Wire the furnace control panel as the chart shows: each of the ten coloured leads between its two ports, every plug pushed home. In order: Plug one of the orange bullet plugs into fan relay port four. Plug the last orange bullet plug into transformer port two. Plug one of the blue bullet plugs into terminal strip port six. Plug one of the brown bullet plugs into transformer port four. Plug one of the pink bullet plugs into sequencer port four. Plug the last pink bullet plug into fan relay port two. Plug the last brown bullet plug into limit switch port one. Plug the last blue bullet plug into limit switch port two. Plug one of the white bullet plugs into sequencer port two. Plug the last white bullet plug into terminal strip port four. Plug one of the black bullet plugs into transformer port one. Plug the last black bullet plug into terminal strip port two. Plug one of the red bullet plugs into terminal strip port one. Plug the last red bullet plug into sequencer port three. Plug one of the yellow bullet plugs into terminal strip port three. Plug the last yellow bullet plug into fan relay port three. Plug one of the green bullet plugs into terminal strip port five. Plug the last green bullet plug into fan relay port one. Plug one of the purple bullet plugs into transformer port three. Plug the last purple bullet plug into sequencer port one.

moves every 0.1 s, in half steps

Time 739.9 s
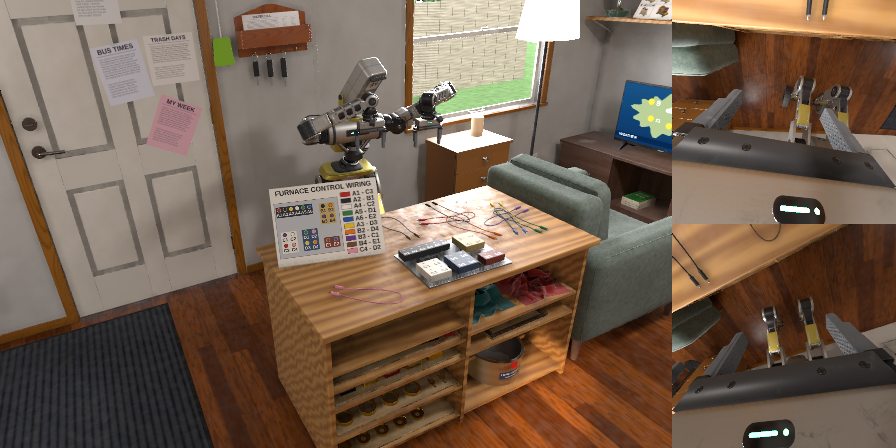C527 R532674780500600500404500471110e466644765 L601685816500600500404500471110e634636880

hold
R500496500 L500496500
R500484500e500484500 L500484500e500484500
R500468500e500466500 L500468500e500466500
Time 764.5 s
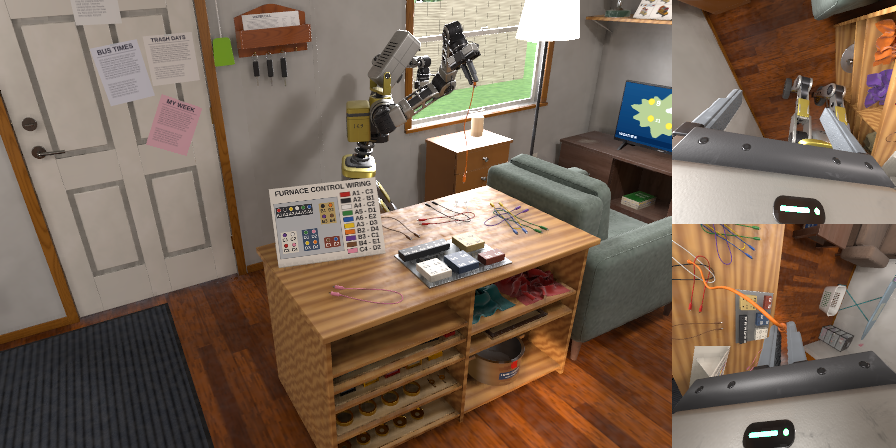C527 R629596727531581450566444451010e614609798 L610660914500600500498500400110e559612965

hold
hold
hold
hold
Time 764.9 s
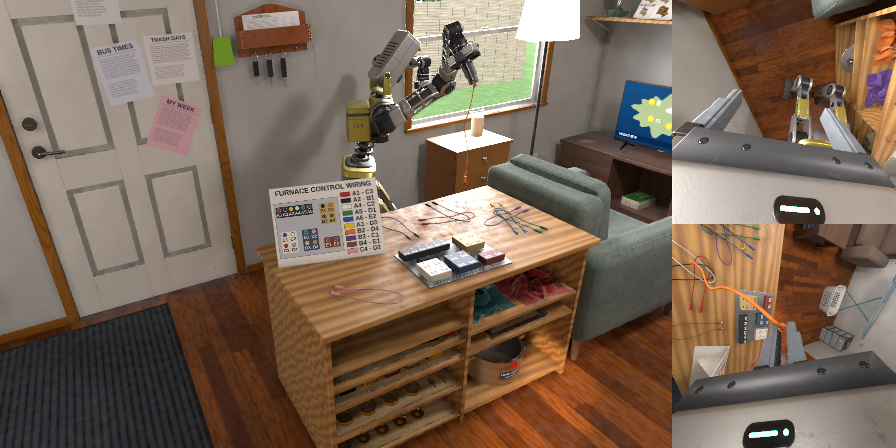C527 R629596727531581450566444451010e614609798 L610660914500600500498500400110e559612965

hold
hold
hold
hold
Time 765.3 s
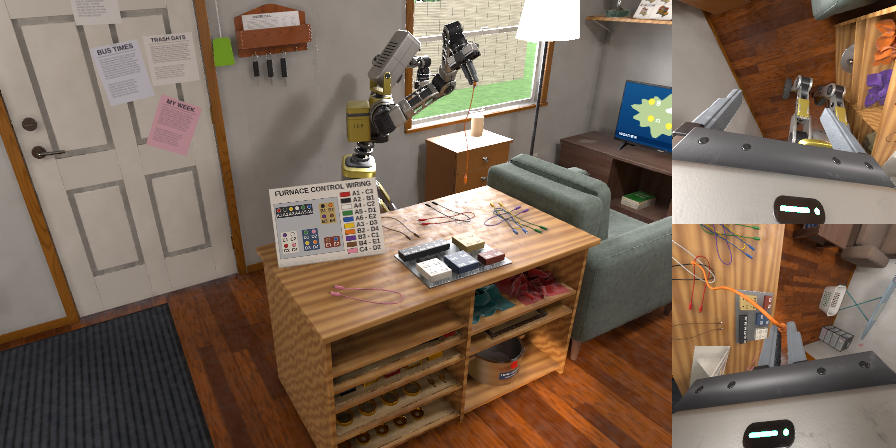C527 R629596727531581450566444451010e614609798 L610660914500600500498500400110e559612965

hold
hold
hold
hold
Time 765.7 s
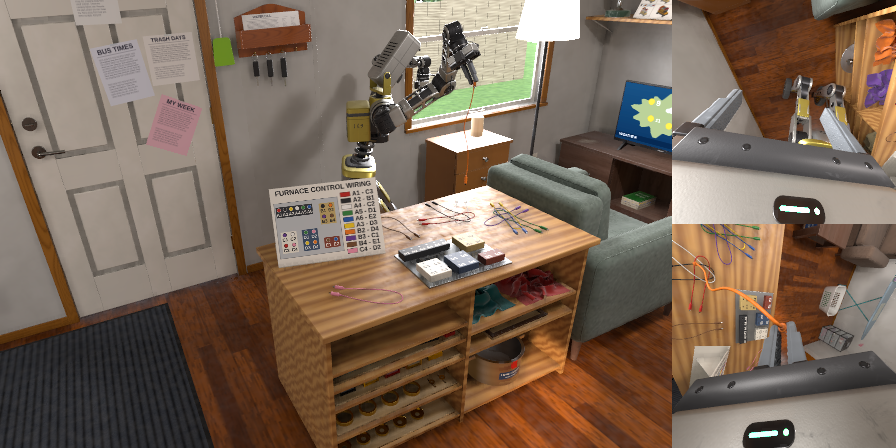C527 R629596727531581450566444451010e614609798 L610660914500600500498500400110e559612965

hold
hold
R504502495502502499500
R526516473509506492500e496490493
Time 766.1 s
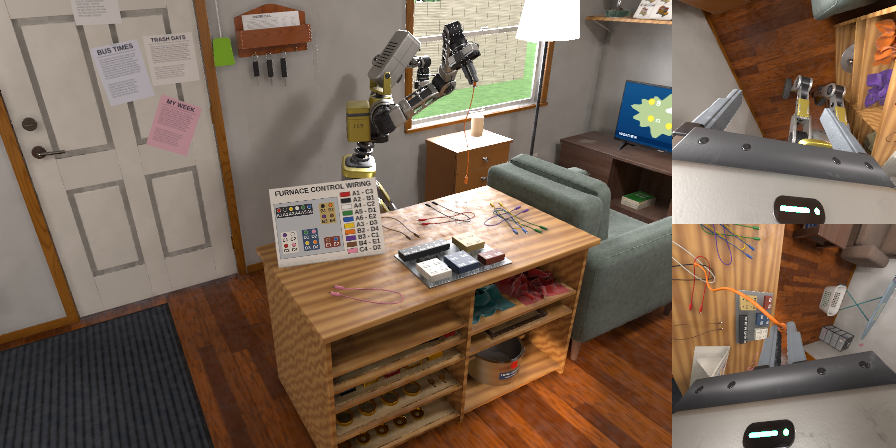C527 R629596727531581450566444450010e614609797 L610660914500600500498500400110e559612965

R551534450517510486500e498490475
R550548438521514481500e502498460
R537558432523516480500e499496462
R525566436523516480500e501500466
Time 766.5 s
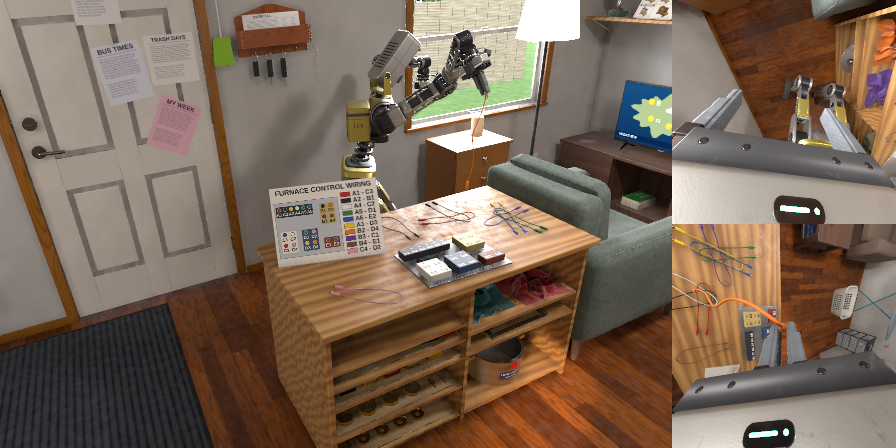C527 R639606714537584459554445436010e614608791 L610660914500600500498500400110e559612965

R519574442521514481500e507512464
R518588452521516484500e515528471
R519596463521516484500e517534482
R517602479521516484500
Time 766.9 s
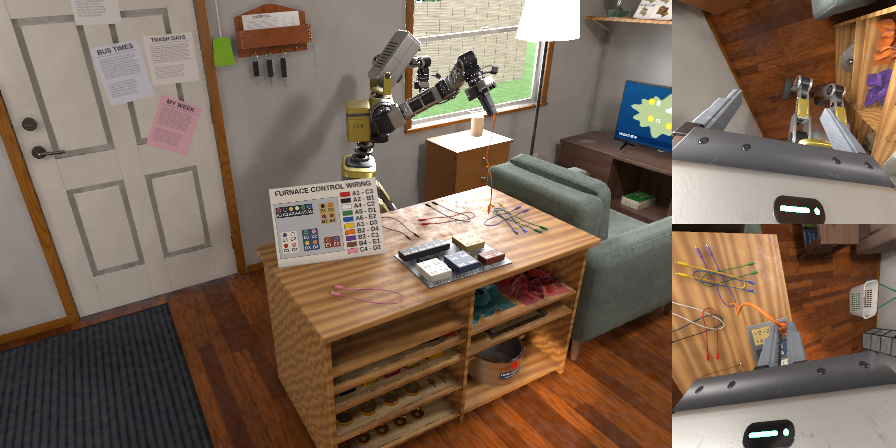C527 R643624704543584468539451422010e616612784 L610660914500600500498500400110e559612965

R511606488521518484500
R500606486520518487500
R492602477518518488500
R484596465515520490500e509530477
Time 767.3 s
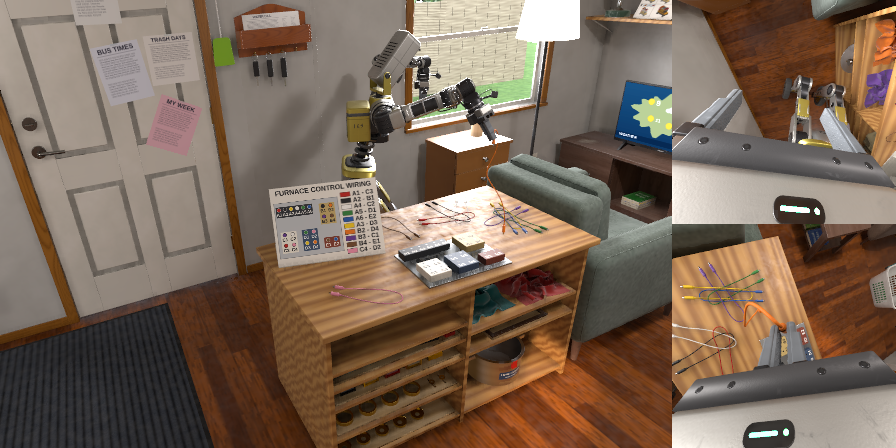C527 R644647700549584475523460411010e620622783 L610660914500600500498500400110e559612965

R479590457513520491500e507536464
R477584451513522491500e505540453
R475580444513522491500
R473574441513522491500
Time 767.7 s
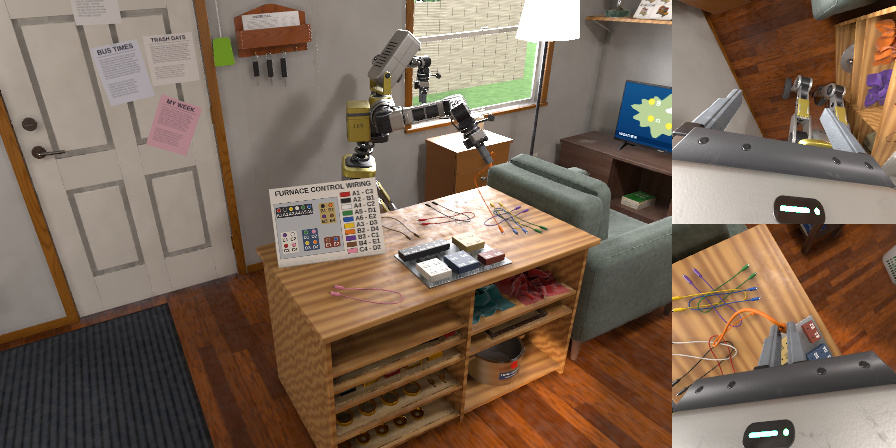C527 R639665689550583476506469405010e621629774 L610660914500600500498500400110e559611965

R472572439512522492500
R473570437512524492500
R473568437512524492500
R470568436512524492500
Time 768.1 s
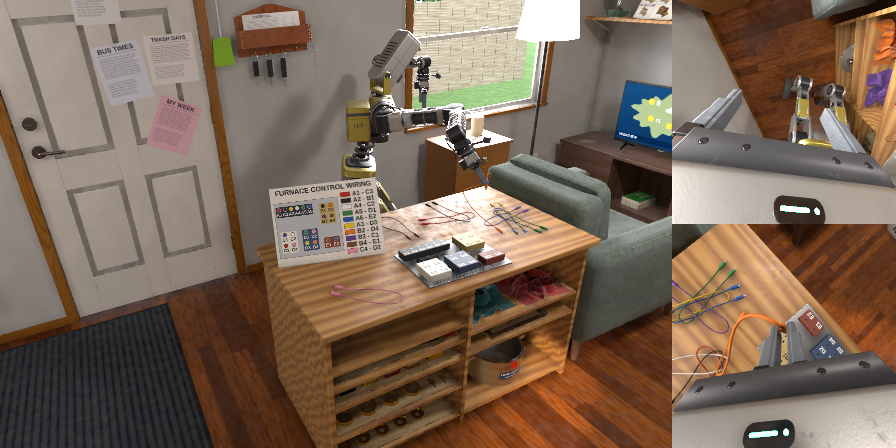C527 R633681676551583475487478403010e618636761 L610660914500600500498500400110e559612965

R469566434512526492500e474522438
R468566433509526492500e470522441
R465566432509526492500
R461566430510526493500
